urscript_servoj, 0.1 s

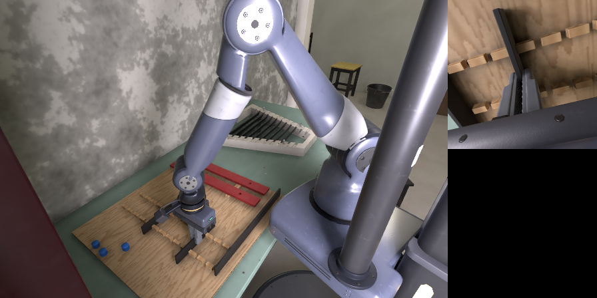R joints -58 48 103 0 28 131, 267 328 35, 0 0 -100, 96 29 0, 5. Torso joints 529. Base. Camera -171 535 615, 70 -49 -53, -59 -81 -3
servoj([-1.0053, 0.8448, 1.8024, 0.0005, 0.4872, 2.2786])
rq_move(244)
set_torso([0.529])
set_base([0.000, 0.000, 0.0000])

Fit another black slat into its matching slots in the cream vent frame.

servoj([-1.0046, 0.8195, 1.8115, -0.0019, 0.5021, 2.2799])
rq_move(255)
set_base([0.000, 0.000, -0.0001])
